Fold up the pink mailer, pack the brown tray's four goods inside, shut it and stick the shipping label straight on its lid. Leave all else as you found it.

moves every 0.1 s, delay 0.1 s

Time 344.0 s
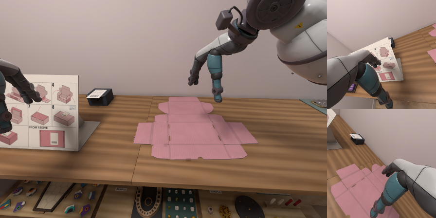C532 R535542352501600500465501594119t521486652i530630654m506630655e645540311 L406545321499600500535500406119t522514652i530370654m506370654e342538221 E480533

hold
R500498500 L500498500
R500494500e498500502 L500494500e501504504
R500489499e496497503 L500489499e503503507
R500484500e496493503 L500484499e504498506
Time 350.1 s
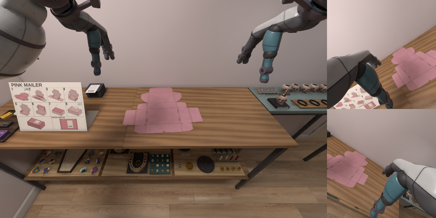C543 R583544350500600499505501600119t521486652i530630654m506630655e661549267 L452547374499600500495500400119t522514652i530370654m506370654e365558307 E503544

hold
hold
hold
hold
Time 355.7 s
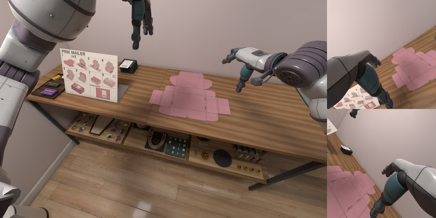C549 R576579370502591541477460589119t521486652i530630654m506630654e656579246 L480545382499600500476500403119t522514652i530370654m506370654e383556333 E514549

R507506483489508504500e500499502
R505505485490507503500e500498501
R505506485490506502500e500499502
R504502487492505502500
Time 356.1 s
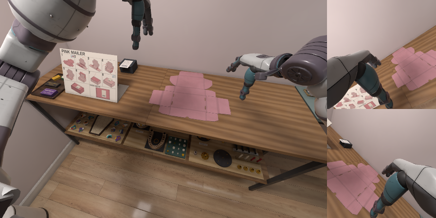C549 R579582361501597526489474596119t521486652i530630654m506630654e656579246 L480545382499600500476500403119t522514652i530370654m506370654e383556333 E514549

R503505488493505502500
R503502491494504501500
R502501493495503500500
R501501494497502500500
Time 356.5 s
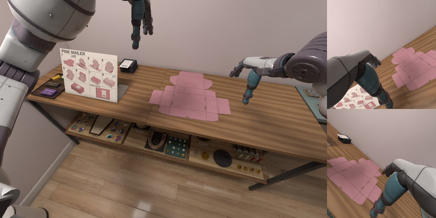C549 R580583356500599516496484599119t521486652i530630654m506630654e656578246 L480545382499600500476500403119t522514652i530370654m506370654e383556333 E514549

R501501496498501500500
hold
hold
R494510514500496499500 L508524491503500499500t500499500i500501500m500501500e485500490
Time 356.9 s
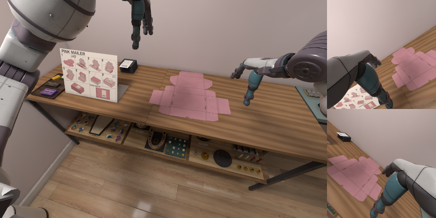C549 R581584355500599514498486599119t521486652i530630654m506630654e656577246 L480545382499600500476500403119t522514652i530370654m506370654e383556333 E514549

R488521527499493497500 L516548481506500497500t500496501i500504501m500504500e478511483
R485527532499491495500 L517559477507500496500t500493501i500507501m500508500e481525482
R485524533500491495500 L517559479507500496500t500491501i500509501m500510500e488531484
R486524533500491496500 L520558482508500496500t500490500i500510500m500510500e493532486
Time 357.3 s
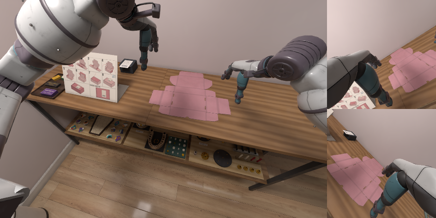C549 R576592365503599513487488598119t521486652i530630654m506630654e652581253 L487564374503600509476509403111t522508653i530377655m506376654e377561328 E514549

R487525531499491496500 L523557486508501496500t500490500i500510500m500510500e497533487
R487525531500491496500 L525558493507501496500t499490500i500509500m500510500e503534490
R486524532500491495500 L526558500507500497500t499490500i500510500m500511500e507535491
R485526532500491495500 L525560498507500497500t500489500i500510500m500511500e509537490
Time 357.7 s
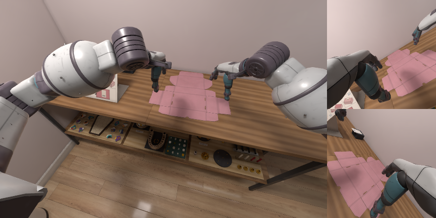C549 R570602379508599512473490596119t521486652i530630654m506630654e645585264 L497588370508598520476521405085t521495653i530390655m506389654e375575323 E514549

R486524532500491496500 L523559493507501497500t500489500i500510500m500511500e508537487
R486527530500491496500 L521561485506501497500t500490500i500510500m500511500e506538484
R486524530501491496500 L519558480507500496500t500492500i500504500m500505500e506538481
R486526529500492496500 L517557474507500496500t500498500i500504500m500504500e504537478
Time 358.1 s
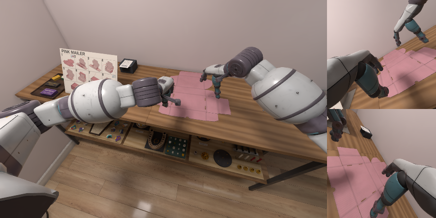C549 R564613392513598513460493591119t521486652i530630654m506630654e637588273 L507614367513595529477531408058t521482653i530403655m506403654e380591318 E514549

R487530527500492496500 L514556469507501497500t500498500e504537475
R488532522500493496500 L511552464507501497500t500497500i500505500m500502500e502536472
R489535517500495497500 L508550461508500496500t501500500i500501500e500534469
R491533511501497499500 L505544462512500496500t500499500e498531467
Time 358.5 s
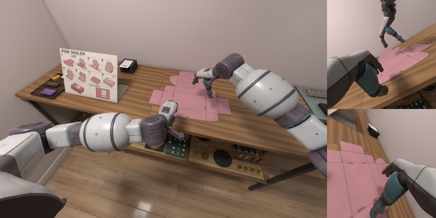C549 R559626403517598513450497586119t521486652i530630654m506630654e628590282 L513636353518591539478542412052t521478653i530407655m506406654e381606307 E514549

R493530506 L502538467514500496500
R496523502 L500527476511501497500e496523468
R497514501 L500517486507501498500e497515477
R499506501 L500508495504500499500
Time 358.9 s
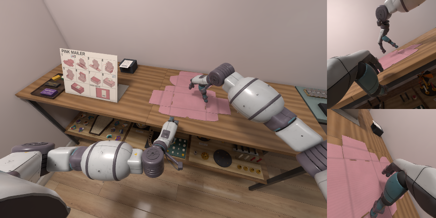C549 R557638406517598514448497585119t521486652i530630654m506630654e624595283 L514650341522582553480557420052t521478653i530406655m506406654e380619293 E514549

hold
hold
L500500500
R499500500e497504499
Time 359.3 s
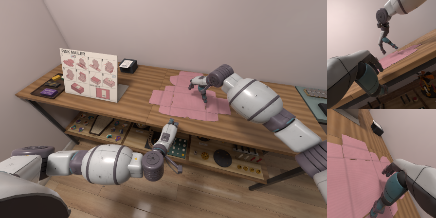C549 R557639406517597514448497585119t521486652i530630654m506630654e623596283 L514651341523580555481559422052t521478653i530406655m506406654e380620290 E514549

Re491515497
Re484525495
Re479530494
Re476529495
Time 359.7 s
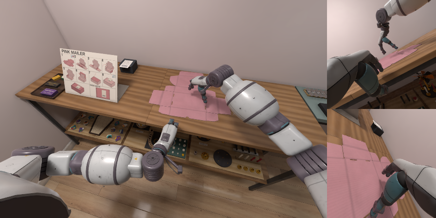C549 R556639406517598514448496585119t521486652i530630654m506630654e620602282 L514651341523580555481559421052t521478653i530406655m506406654e380621290 E514549

Re475529495
Re473529495
R500500500e471527496
Re469525497
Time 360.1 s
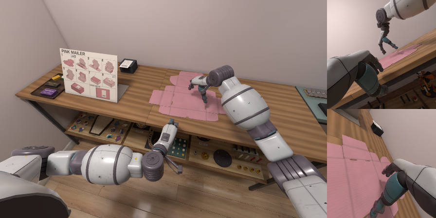C549 R556639406516598514448496585119t521486652i530630654m506630654e609614279 L514651341523580555481559421052t521478653i530406655m506406654e380620290 E514549

Re473519498
hold
R500499500
hold
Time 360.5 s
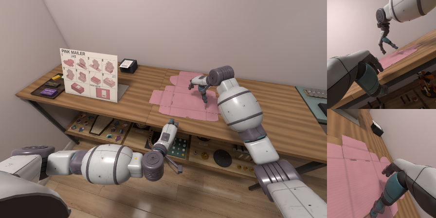C549 R556638406517597515448496585119t521486652i530630654m506630654e599622278 L514651341523580555481559422052t521478653i530406655m506406654e380620290 E514549

hold
hold
Le500503497
Le500509487
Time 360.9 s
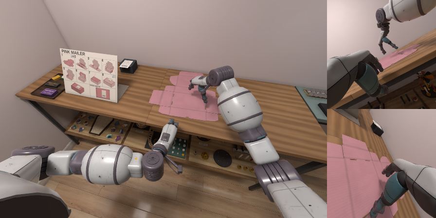C549 R556639406517597515448496585119t521486652i530630654m506630654e599622278 L514651341523580555481559422052t521478653i530406655m506406654e380620290 E514549

Le500515477
L500500500e501517473
Le502517472
L500500500500500500500e503517471
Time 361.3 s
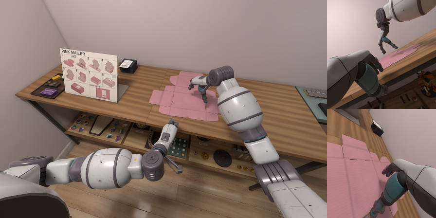C549 R556639406517597515448496585119t521486652i530630654m506630654e599622278 L514651341523581555481559421052t521478653i530406655m506406654e381626282 E514549

Le504517471
R500501500 L500501499e505517470
Le507517470
Le508516469
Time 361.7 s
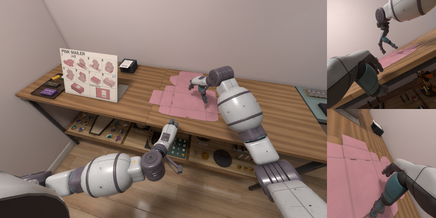C549 R556639406517597514448496585119t521486652i530630654m506630654e599622278 L514651341522581554481558421052t521478653i530406655m506406654e382633270 E514549

Le509516468
Le511515468
Le510512473
hold
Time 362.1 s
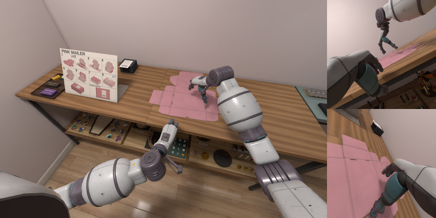C549 R556639406517597515448496585119t521486652i530630654m506630654e599622278 L514651341522581554481558421052t521478653i530406655m506406654e386640257 E514549

hold
hold
hold
hold
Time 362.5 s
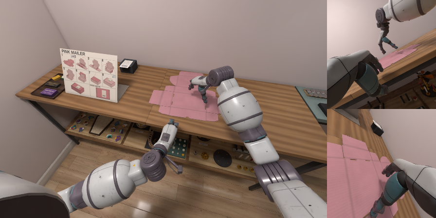C549 R556639406517597515448496585119t521486652i530630654m506630654e599622278 L514651341522581555481559421052t521478653i530406655m506406654e388641254 E514549

R500520500
R500538501
R500537500
R500520501
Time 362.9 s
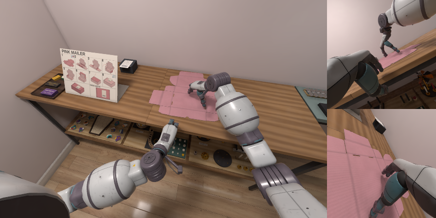C549 R556649406517597514448497585119t521486652i530630654m506630654e598624276 L514651341522581555481559421052t521478653i530406655m506406654e388641254 E514549

R500515500
R500515499
R501510499
R501509497
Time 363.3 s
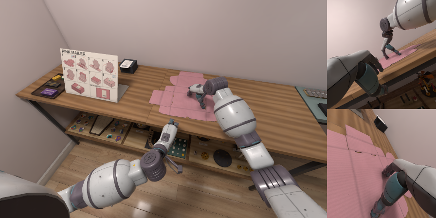C548 R556654407518597514448497585119t519486651i530630654m506630654e597626275 L514651341523580555481559421052t521478653i530406655m506406654e388641254 E514549

R498509483501501501500t504501501
R494508467501502501500
R492508457501502501500t508499500
R490508455t511499501
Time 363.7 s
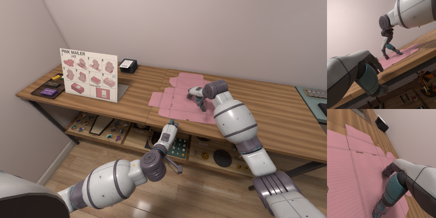C549 R554654398519597514449497586119t515487651i529631653m506631654e598629270 L514652341522581555481559421052t521478653i530406655m506406654e388641254 E514549

R490507456500502502500t512500501i502498501
R490507458500503502500t514500501i502497501
R491508462t514501501
R492508466501502501500i501497501
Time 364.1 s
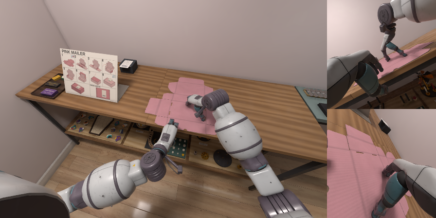C549 R550654380519597513451498587119t517485651i530631653m506630654e601635257 L514651341523581555481559421052t521478653i530406655m506406654e388641254 E514549

R494508475t513503501
R497508484t513503502i501497501
R499508492t512504502i501496501
R500508497501501502500
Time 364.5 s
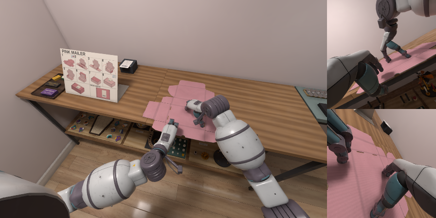C548 R548654372519597513452498588119t521484651i530631653m506630654e603638250 L514651341523581555481559421052t521478653i530406655m506406654e388641254 E514549

Rt511505501
hold
Rt511506502
Rt511506502i500495502 Lt500499500i500502500m500501500
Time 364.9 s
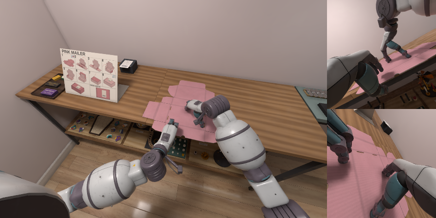C549 R548654371519597512452498588119t522484651i530631653m506630654e603638250 L514651341522581555481559421052t521478653i530406655m506406654e388641254 E514549

R499509499501501501500 L502502503t500496500i500506500m500504500
R499509499500501500500t511507502i500494501 L505504505500501500500t500495500i500506500m500505500
Rt511508502i500494501 L506506511t500495500i500506500m500505500
Ri500493502 L505506516t500496500i500507500m500505500
Rt509506501i500490503 L503500514498500500500t500496500i500507500m500505500
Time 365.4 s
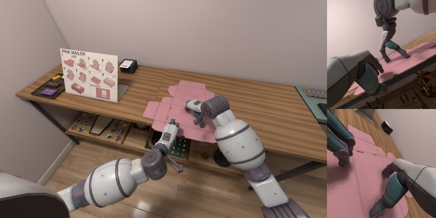C548 R548653372519597512452499588119t523485651i530631652m505631654e603638251 L516653343523580555480559422042t521474653i530412655m506411654e389642255 E514549

Ri500488503 L501490507496501500500t500496500i500507500m500505500
Ri500487503 L501483507492501500500t500500499i500507500m500505500
Ri500486504 L502482511488501501500t500500499i500507500m500505500
Ri501485504 L503482516485501501500t500499500i500507500m500505500
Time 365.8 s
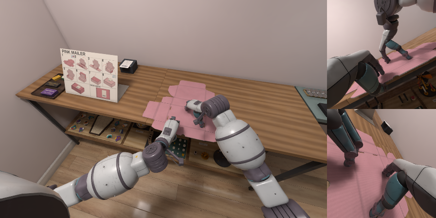C548 R548653372519597512452499588119t523485651i529628653m506630654e603638251 L517650347523584549480554418034t521474654i530421655m506418654e391641261 E514549

Ri501484504 L504482519484501502500t500497500i500507499m500505500e511491542
Ri501486503 L505486520483501502500t501496500i500507500m500505500e515490544
Rt508504501i502487503 L505490522481501502500i500506500m500505500
R501511499499501500500t505504501 L505495522480501503500i500506500m500505500
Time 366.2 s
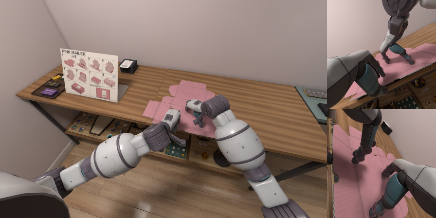C548 R548653372519597513452498588119t525487651i529624655m506630654e603638251 L518644353522593529477534409033t520480654i530430655m506424655e395638277 E514549

L506497522481500503500m500505500
Rt506504500 L505500520481500502500m500505500
Rt505504500 L504501519481500502500m500505500
L504502516482500502500m500505500
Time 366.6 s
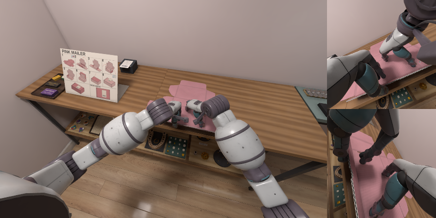C548 R548653372519597512453498588119t525487651i529624655m506630654e602638251 L520643359519598502476507403027t521480654i530436655m506430655e404635291 E514549

Rt504504501i502488503 L504503513484500502500t501489499i500504499m500500499
Rt502504501 L503503509490500501500t501483497i500508497m500501498
Ri503488502 Lt502477496i500511496m500502498
Rt504504501 Lt502479496i499509496m500503498
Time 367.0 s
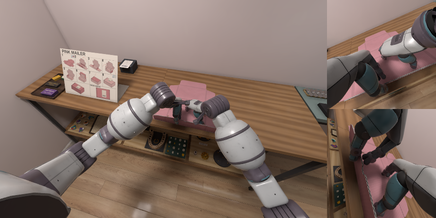C548 R548653371519597512453498588119t524487651i529624655m506630654e602638250 L521644363517597481476485404017t521474653i530440654m506434654e411633299 E514549

Ri503489502 Lt501482496i499507497m500505498
Rt502505501 Lt501485496i500506497m500505499
R501512500i502488503 Lt501486497i500507497
Lt501486497m500503500
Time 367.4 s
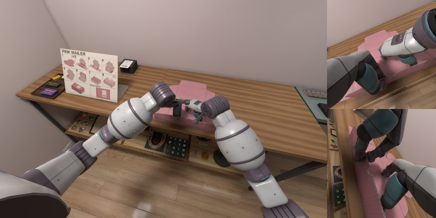C548 R548653372519597512453498588119t524487651i530623655m506630654e602638251 L521644363517597480476485404001t522464652i529445652m506439651e411633299 E514549

Ri502489502 Lt501485497m500503500
R505502504498498501500 Lt502480494i499511495m500504499
R513487510496495502500i502490502 Lt502479494i499512495
R520481516493492503500t500501501 Lt502477493i499512494m501504499
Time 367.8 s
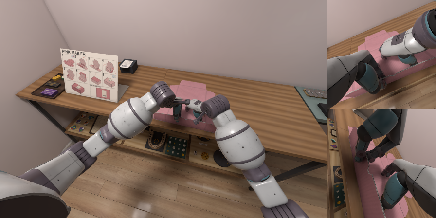C548 R548652372518598512453498588116t525489652i530621656m506630654e603638251 L521643363517597481476485404000t522463652i530445652m506442652e412633299 E514549

R521485517491488505500t497496500i499508499
R520493516489486507500t496496500i499515497 Lt502476492m500505498
R520495515489485507500t497497500i499513497 L500502499499500500500t503475492
R520494516489485507500i499507498
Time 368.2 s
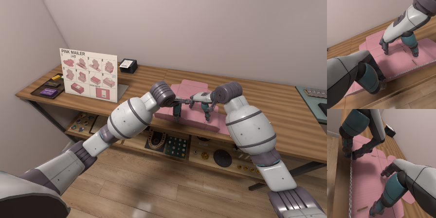C549 R556647377510599502439505579119t523487652i531623656m506630654e608629261 L521643363517597481476485404000t521464653i528447651m507443652e411633299 E514549

R521495516489486508500
R520496516489486508500
R520496515489486507500
R519496516489486507500
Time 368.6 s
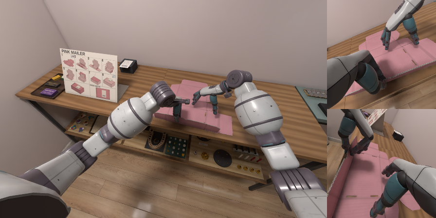C549 R564644384500599487423509563119t522487652i530629654m506630654e610619273 L521643363517597481476485404000t521464653i528447651m505443652e411633299 E514549

R519496516489486507500
R519497516489486506500
R519497516490486506500
R517502515491487506500
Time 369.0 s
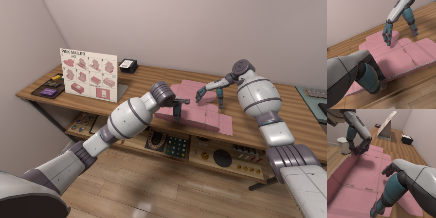C549 R573642390494595470410508543119t522487652i530628654m506630654e606606289 L521643363517597481476485404000t521464653i528447651m505443652e411633299 E514549

R514512512492489505500
R510518508494492503500
R505519503 Li501509496
R501517500
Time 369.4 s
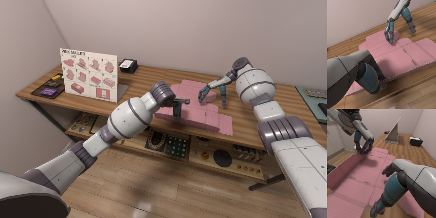C549 R579645394492591458404504527119t522487652i530628654m506630654e596590305 L521643363517597481476485404000t521464653i528447651m505443652e411633299 E514549

R500516499
R500510500 L499490501499501501500
R501507500 L498470504498502501500e504487519
L500455511497502501500e510481529
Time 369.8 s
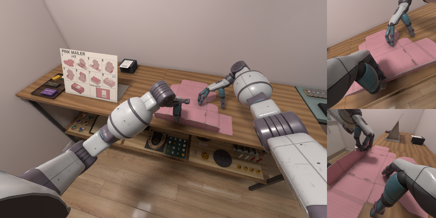C549 R579650395492591459404503527119t522487652i530628654m507630654e594590307 L521642363516597480475485404000t521463652i530446652m505442653e412632300 E514549

L504452518497501501500e518479533
Rm497499501 L507456526497500501500
Rm496499501 L509461534497500501500
L511467539497500500500
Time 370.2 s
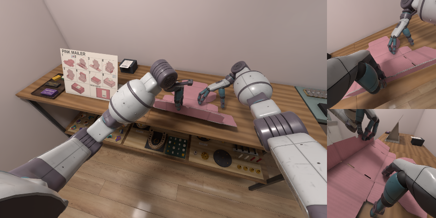C548 R579650395491591459404502527119t522487652i530628654m508631654e594590307 L522623370515596477474482405000t521463652i530446652m505443652e418624313 E514549

Rm495498501 L513472543498500500500
Rm495498502 L513478546
L514483548499500501500
L515489549498500500500t503478493i499512494m501506497
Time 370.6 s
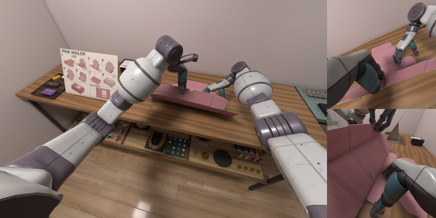C548 R579650395490591460404502526119t522487652i530628654m507631654e594590307 L527611388514595474474478406000t522462652i530445652m505443653e429613326 E514549

Rm496497501 L515496550499500500500
Rm497497501 L514503547500500500500
L512508542500499500500
Rm498496501 L508512534500499500500
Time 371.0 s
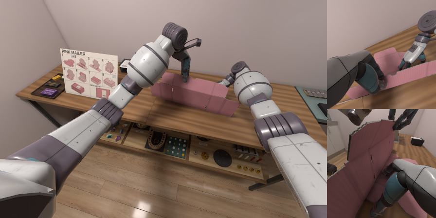C548 R579650395491591460404502527119t522487652i530628654m505632655e594590307 L533607408513594470473474407000t522463652i528445652m505444652e441603335 E514549

Rm499495501 L504512524
Rm499494501 L500512514
Lt501475493m501503498
Rm499493501 L496510503
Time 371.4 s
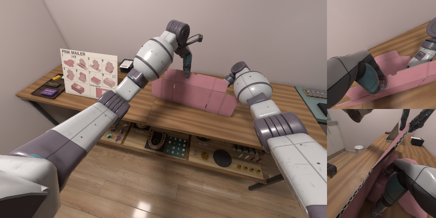C548 R579650395490591460404502527119t522487652i530628654m505633654e594590307 L536608418513594468474472408000t522464652i527446652m505444652e447597339 E514549

hold
Rm500493502
Rm500492502
R507493508499500496500 L496511504
R516475519502501495500 L496512506
